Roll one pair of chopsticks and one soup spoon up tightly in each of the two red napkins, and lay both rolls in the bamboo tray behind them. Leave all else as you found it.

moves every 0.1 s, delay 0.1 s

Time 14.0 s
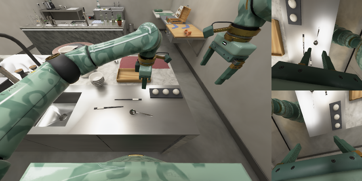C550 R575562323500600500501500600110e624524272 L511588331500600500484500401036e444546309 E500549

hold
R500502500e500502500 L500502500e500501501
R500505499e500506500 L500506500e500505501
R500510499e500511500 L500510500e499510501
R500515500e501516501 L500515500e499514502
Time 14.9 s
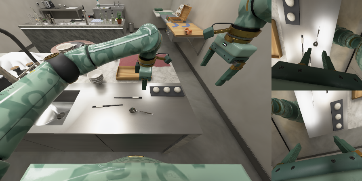C549 R575563322500600500501500600110e624524271 L511588330500600499484499401036e443546309 E500549

R500521500e501522501 L500522499e499521503
R499521499e501522502 L500521499e499521503
R499521499e501521502 L500521500e499521503
R500520500e501521502 L500520500e499520503
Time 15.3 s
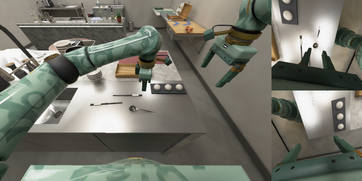C549 R575564321500600500501500600110e625526270 L511589328500600500484499401036e443547309 E500549

R500519500e501520502 L499520500e499519503
R500517499e501518502 L500517500e499517503
R500517499e501518502 L500517499e499517504
R500520500e501520502 L500520499e499520504
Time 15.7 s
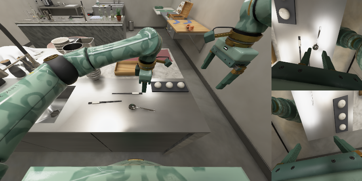C550 R575564319500600500501500600110e625525269 L511590327500600499484499401036e442546308 E500549

R500521500e501521502 L499520500e499520504
R500519500e501519502 L500519500499500500500e499518504
R499517499e501519503 L500518499e499518505
R499520499e501522503 L500520499e499521505
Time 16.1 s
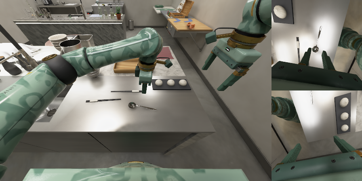C550 R575564317500600500501500600110e626525267 L511589325500600499484499401036e442546308 E500549

R500521500499500500500e501523503 L500521500e498521505
R500521500e502522503 L500521500e498521505
R500520499e502521502 L500521499e498520505
R500519499e502521502 L500519499e498519505
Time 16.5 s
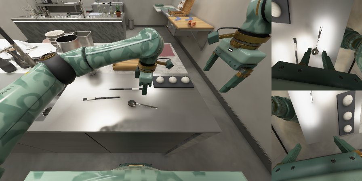C550 R575564314500600499501501600110e627527265 L511589322500600499484499401036e441546307 E500549

R500518499e502521502 L499518500e498518506
R500519499e502521502 L500518500e498518506
R499517499e502520502 L500517499e498516506
R499512499e501517502 L500512499501500500500e499511506
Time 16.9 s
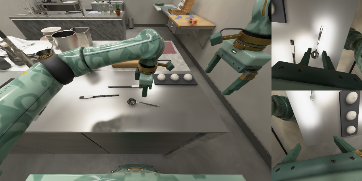C550 R575563311500600500501500600110e628525263 L511588319500600499484499401036e441544307 E500549

R500507499501500500500e502511500 L500506499
R500502499
hold
L499501498
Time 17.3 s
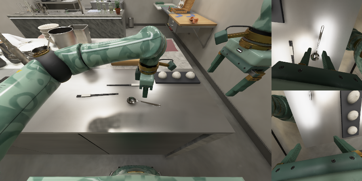C550 R575561309500600501501499600110e628525262 L511586317500600500484500401036e440542306 E500549

hold
hold
L500503500
L500511499500501500500
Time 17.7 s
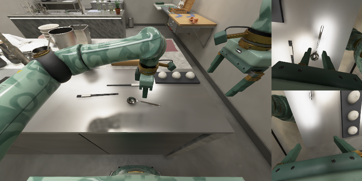C550 R575562309500600500501500600110e628525262 L511587317500600500484500401036e440542306 E500549

L500519499
L500523499500501500500
L500523498500501500500
L500523497
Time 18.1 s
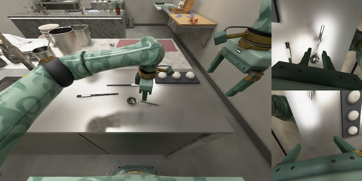C550 R575562309500600500501500600110e628525262 L511593317499600500483499401036e440548306 E500549

L499521498500501499500
L499515499
L500509500
hold
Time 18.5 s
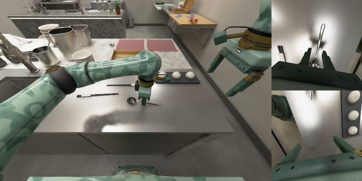C550 R575562309500600500501500600110e628525262 L511602316500600499482499402036e440555305 E500549

L500502499
L500502499
L500503500
L500502500
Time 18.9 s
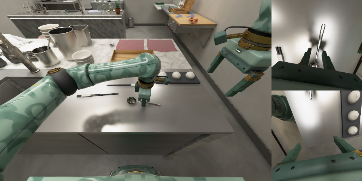C550 R575562309500600500501500600110e628525262 L511604316500600499482499402036e440556305 E500549

L500502499
L499502499
L499502500
L500501500
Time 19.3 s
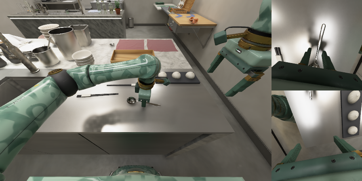C549 R575562309500600500501500600110e628525262 L511605316500600499482499402036e439557304 E500549

hold
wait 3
L500501499
L500502499501500501500
L500502500
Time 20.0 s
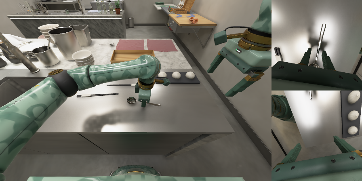C550 R575562309500600500501500600110e628525262 L511605316500600499482499402036e440557304 E500549

L500501500
hold
hold
hold
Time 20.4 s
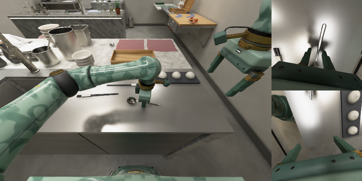C550 R575562309500600500501500600110e628525262 L511606316499600500482500402036e440557304 E500549

L499501499
hold
L500502500
L500502500500500499500
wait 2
L500500500
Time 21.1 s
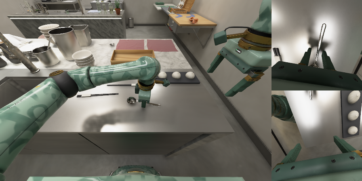C549 R575562309500600500501500600110e628525262 L511606316500600500482500402036e440558304 E500549

R500499499 L500497500500500501464
hold
L500498499
R500499500499500500500
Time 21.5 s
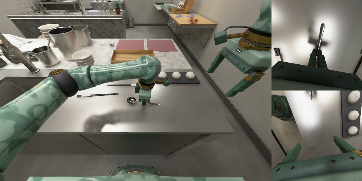C550 R575561309500600500501500600110e628525262 L511605316499600500482500402006e440557304 E500549

L499497500
R497501504 L500485500
R493503507 L500472499
R492504509 L500466499
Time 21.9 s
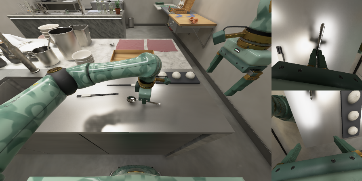C550 R575562310500600499501501600110e627525263 L511601316500600500482500402006e440555305 E500549

R492503509 L499467500500499500500
R489504509 L495471500500494500500
R485505510 L490477500500486500500
R478507512 L483486500500476500500
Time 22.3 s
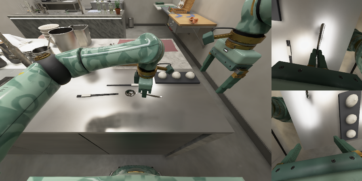C549 R569564315500600499501501600110e623525269 L509588316500600500492500400006e438542306 E500549

R472508514501500500460 L476493501500467500500
R467510515501500500460 L472498502500461499500
R464510515500500500460 L470501503500457499500
R462511515500500500464 L468502502499455500500
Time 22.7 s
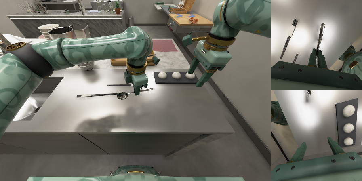C550 R558568320500600499501501600062e618525277 L500586317500600501538501407006e430537306 E500549

R461511515 L468502502499455500500
R461512515 L469502502500455500500
R462511515 L469502502500455500500
R462511516 L469502502499455500500
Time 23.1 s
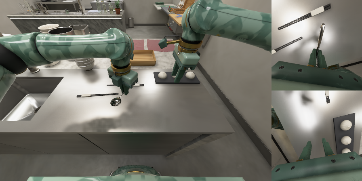C550 R540573328501600499501501600036e602526291 L485588318500600501591500459006e414530301 E500549

R461511516 L469502502499455500500
R461512516 L469502502500455500500
R462511516 L469502502500455500500
R462511515 L469502502500455500500
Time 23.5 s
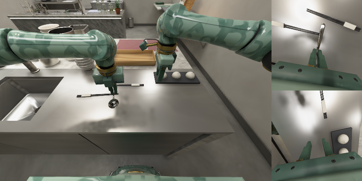C550 R526578334501600499501501600036e590527297 L473589320500600501599499516006e405527297 E500549

R462511515 L468502502499455500500
R462511516 L468502502499456500500
R462512516 L469502502500455500500
R462512516 L469502502500455500500
